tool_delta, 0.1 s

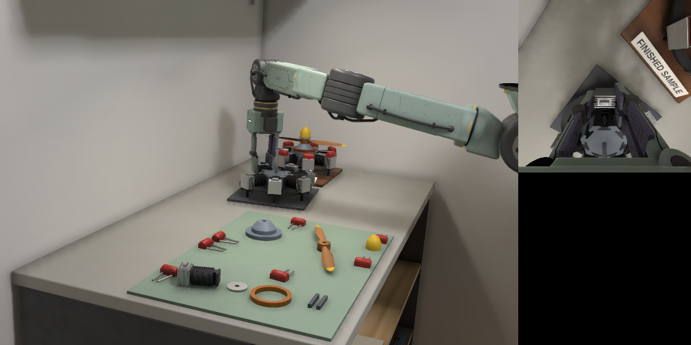R 28 380 1630, 0 100 0, 92 0 39, 31. Base. Camera 442, 1 24 97, 100 -5 0

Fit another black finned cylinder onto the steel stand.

R500500501500500500517 B500500500
